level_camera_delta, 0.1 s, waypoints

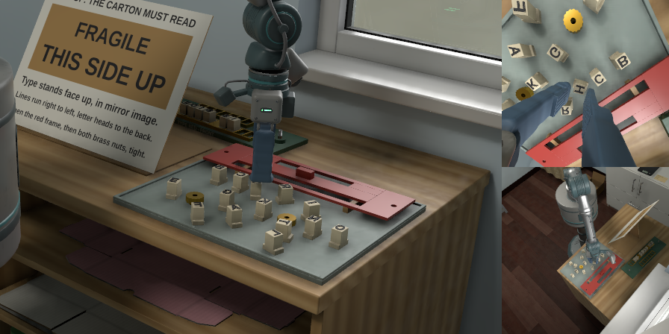R 48 524 1285, 0 100 0, 2 0 100, 26. Base. Camera 576, 2 37 93, 100 -6 0

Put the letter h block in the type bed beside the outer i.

R501519498500501499500 B500500500
